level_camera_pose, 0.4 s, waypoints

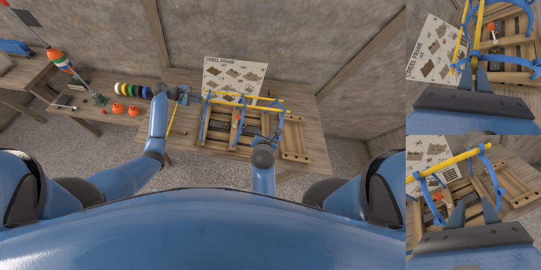R 302 622 315, 39 57 72, 88 0 -47, 40. L -17 606 530, 76 58 28, -15 58 -80, 13. Base. Head 0 63. Camera 874, 0 89 45, 100 0 0
R576656329539557572588500453040 L496651382576558528485558420013 B500500500 E500500

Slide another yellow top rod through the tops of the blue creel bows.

R576655329539557572588500453040 L496651382577558527485558420000 E499500
